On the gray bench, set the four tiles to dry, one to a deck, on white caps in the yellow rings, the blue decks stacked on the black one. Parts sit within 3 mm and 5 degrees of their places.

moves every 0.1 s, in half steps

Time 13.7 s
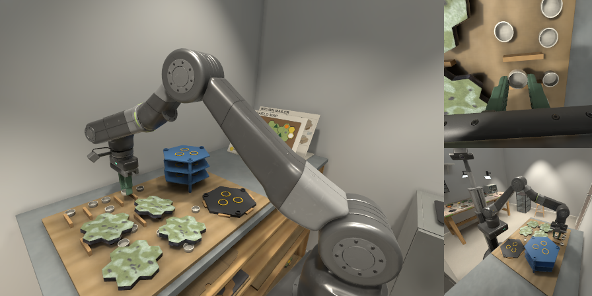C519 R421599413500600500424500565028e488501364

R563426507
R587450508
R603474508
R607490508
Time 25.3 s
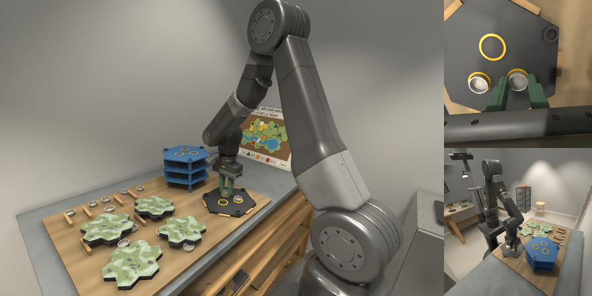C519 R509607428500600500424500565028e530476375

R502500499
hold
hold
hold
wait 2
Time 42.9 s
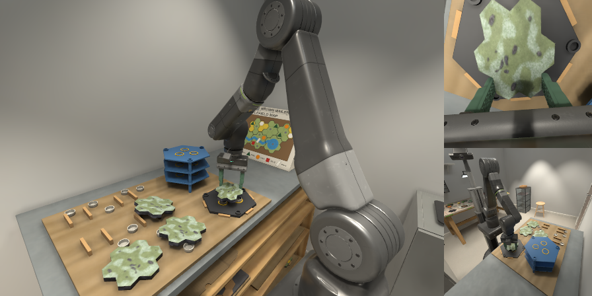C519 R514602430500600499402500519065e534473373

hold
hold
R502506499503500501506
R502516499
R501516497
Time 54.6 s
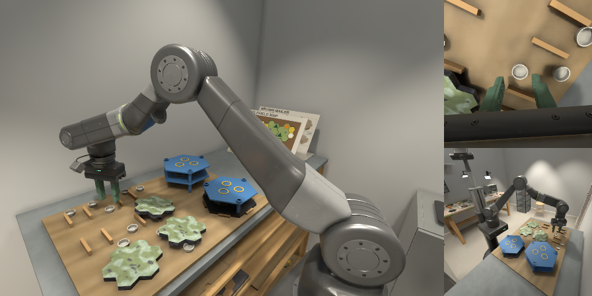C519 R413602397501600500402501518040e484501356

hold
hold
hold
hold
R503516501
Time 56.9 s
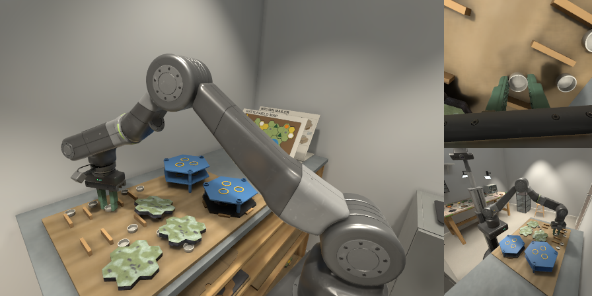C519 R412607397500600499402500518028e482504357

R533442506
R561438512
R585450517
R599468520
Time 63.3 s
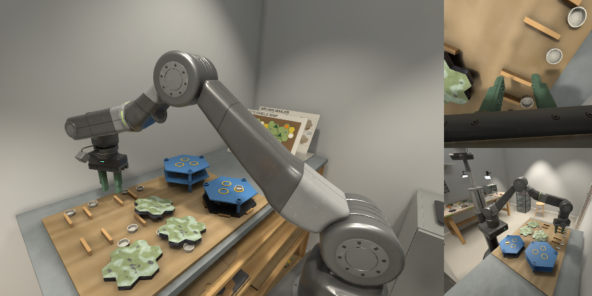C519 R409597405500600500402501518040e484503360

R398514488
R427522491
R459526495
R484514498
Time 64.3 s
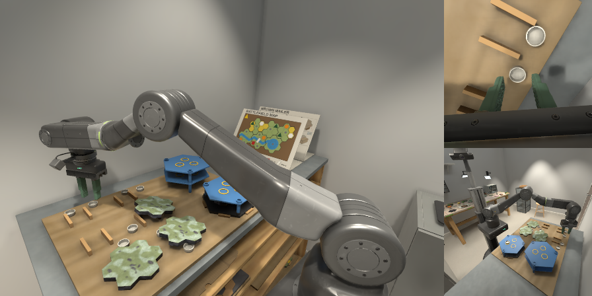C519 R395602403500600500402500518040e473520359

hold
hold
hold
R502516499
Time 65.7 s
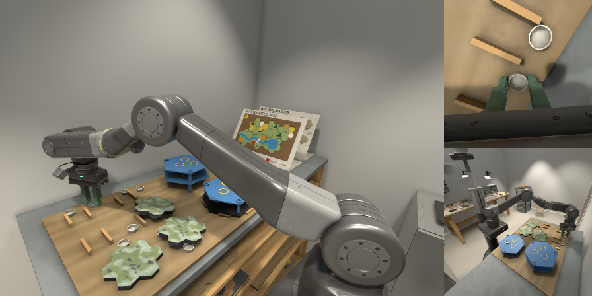C519 R395610403500600500402500518027e472523360

hold
hold
R507478501500500500497
R517462504
R552458511
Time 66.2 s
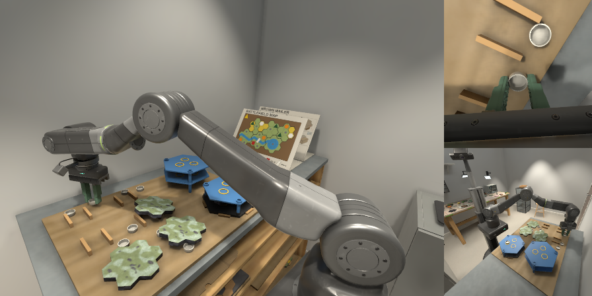C519 R396606404500600500402500518028e474520360

R587466518
R605470524
R609478523
R609482523
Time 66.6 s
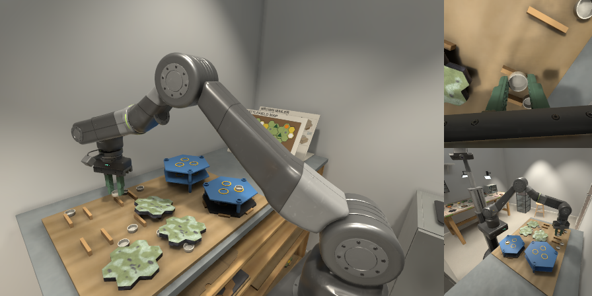C519 R417600408500600500402500518027e486501361

R607482524
R607480525
R607480524
R609480523
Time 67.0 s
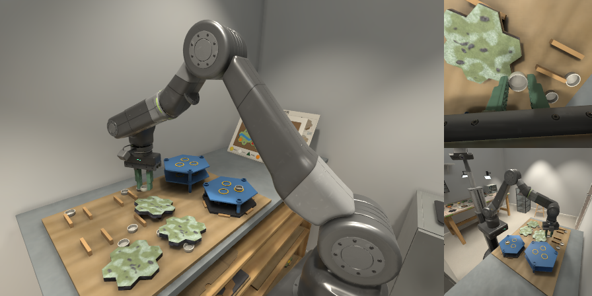C519 R440597413500600500402500518027e500488363

R609482523
R607482524
R607482524
R607480524
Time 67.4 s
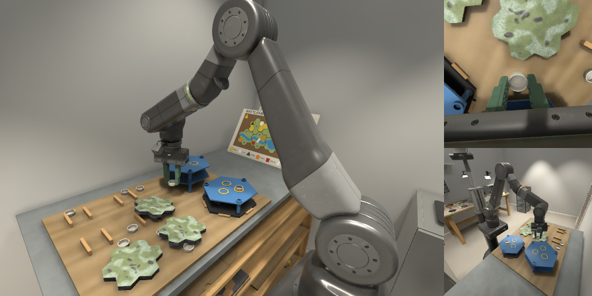C519 R463593418500600500402500518027e514479364

R607480524
R607482524
R607482524
R607482524
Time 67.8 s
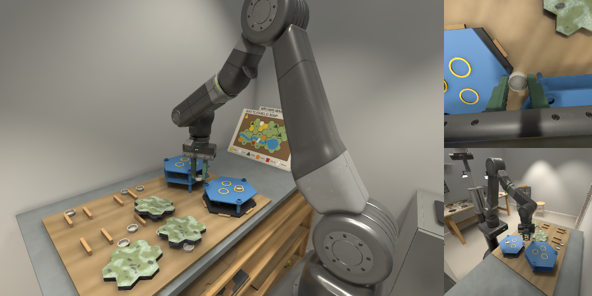C519 R487589423500600500402500518027e527472364

R604488522
R597506521
R583522518
R549530510
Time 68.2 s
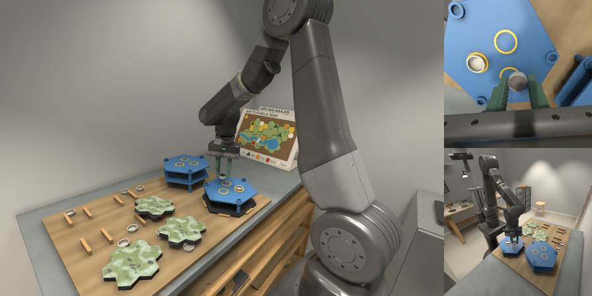C519 R507590428500600499402500518027e536469366

R518530501
R501518497
R499504498
hold
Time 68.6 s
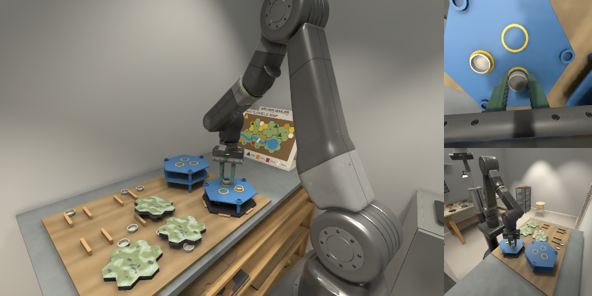C519 R509594428500600500402500518027e535471368

hold
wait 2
R498500496
hold
hold
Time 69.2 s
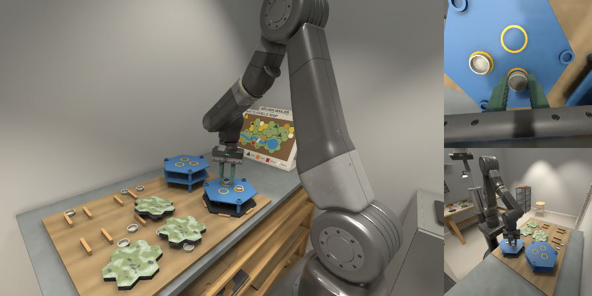C519 R509595428500600500402500518027e535471368

hold
R501500497
R502504499
R502506499
R502508499500500500513
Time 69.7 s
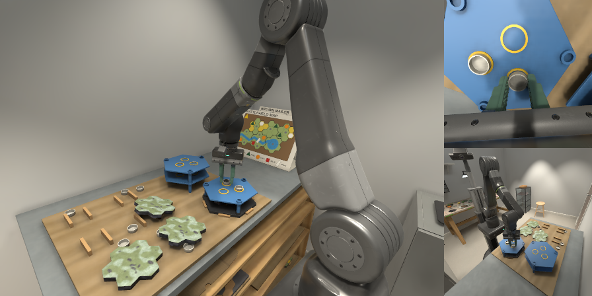C519 R509596428500600500402500518027e535471368

hold
hold
R501500497
hold
hold
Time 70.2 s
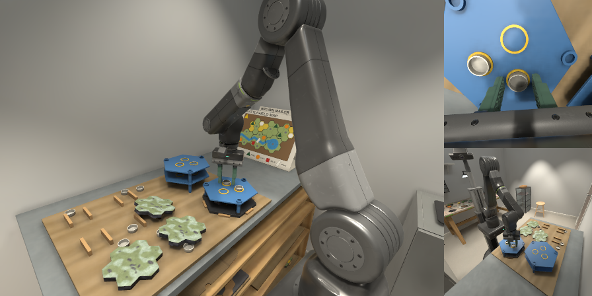C519 R509596428500600500402500518040e534471369

hold
hold
R499480498
R491462495
R459460484
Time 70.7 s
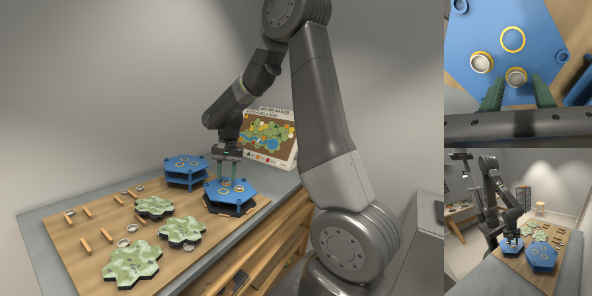C519 R508591427500600500402500518040e536470367

R422470473
R403486468
R400500467
R400508467
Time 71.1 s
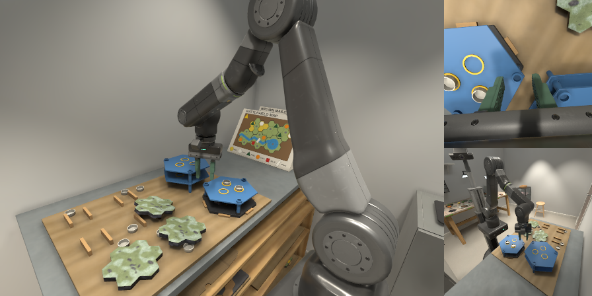C519 R486589421501600500402501518040e528471363

R400508465
R400508465
R400508467
R400508467
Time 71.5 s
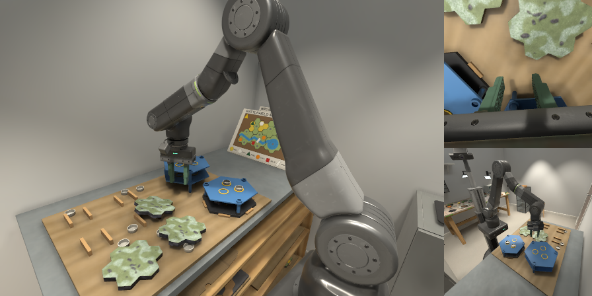C519 R464591414501600500402501518040e516476362

R400508467
R402508466
R400508467
R400508467
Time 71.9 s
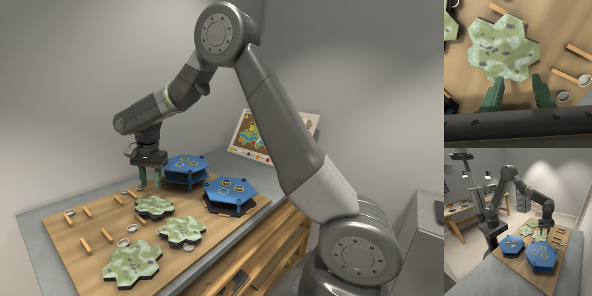C519 R441593407501600500402501518040e504483360

R400508467
R403508468
R403508468
R400506467
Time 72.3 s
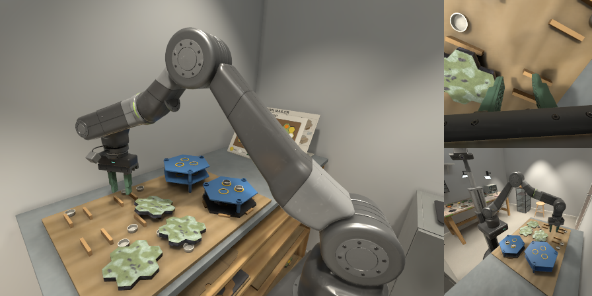C519 R419595401501600500402501518040e491494357

R400506467
R401508469
R403510468
R403512468
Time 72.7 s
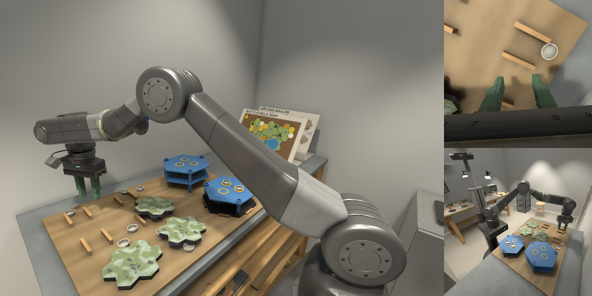C519 R397598394501600500402501518040e478510354

R408514470
R436520481
R465522488
R488512496
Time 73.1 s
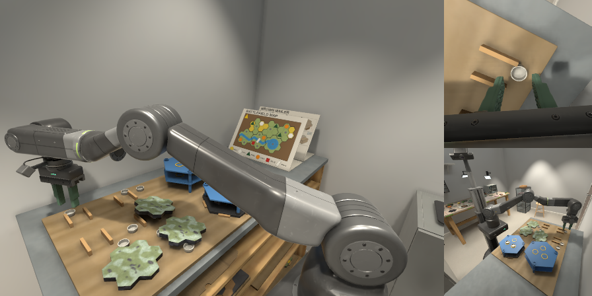C519 R384602390501600500402501518040e468528353

hold
R503498501501500502500
hold
hold
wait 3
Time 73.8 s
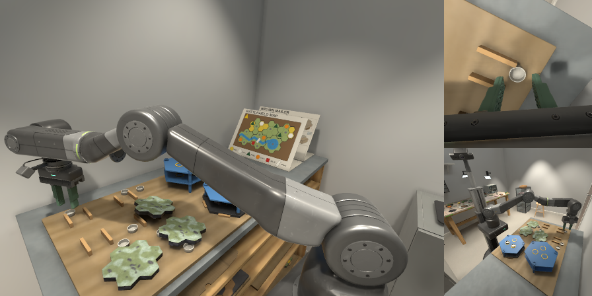C519 R384603390500600500402500518040e468528352

R504496500
hold
hold
hold
R504516500
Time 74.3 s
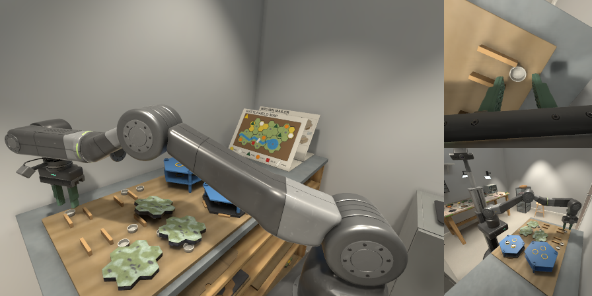C519 R384602390500600500402500518040e468528352

R504532500
R502534499
R502526499
hold
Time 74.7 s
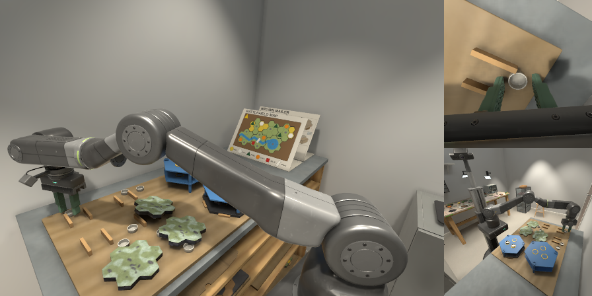C519 R384609390500600500402500518040e467531353

R504502500
hold
R502498499500500500484
R502496499
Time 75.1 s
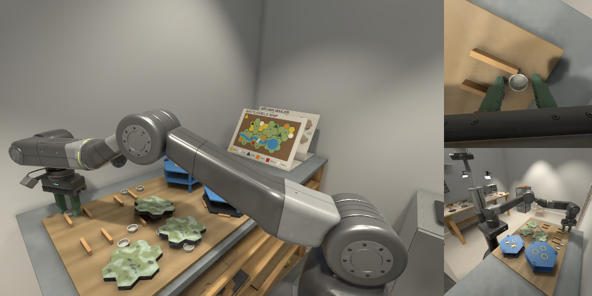C519 R384610390500600500402500518040e467531353

hold
hold
hold
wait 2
R502498499500500500496
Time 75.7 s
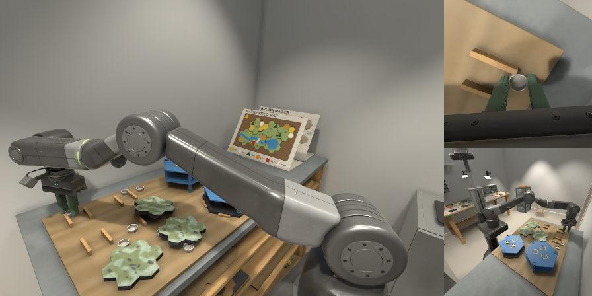C519 R384610390500600500402500518028e467531353

hold
hold
hold
R504478500
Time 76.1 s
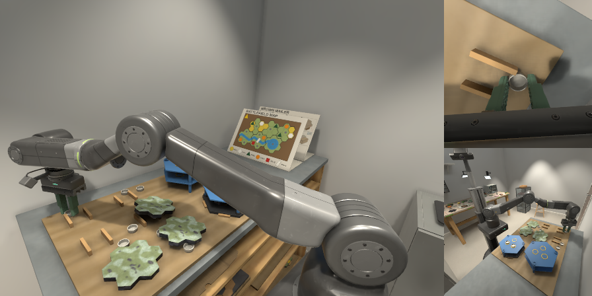C519 R384610390500600500402500518028e467531353

R507456501
R526432505501502502500
R551426509
R580438515500506500500
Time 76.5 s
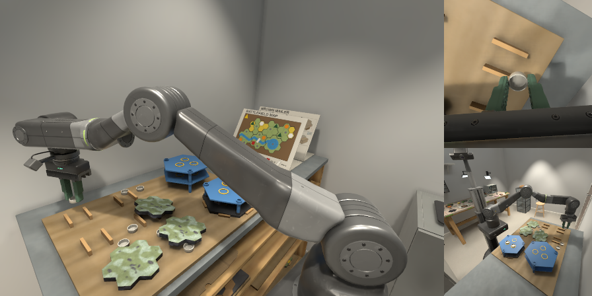C519 R389597391499600500402499519028e472518352

R599464520499508498500
R608482521499510498500
R608490521500512500500
R608494521500512500500
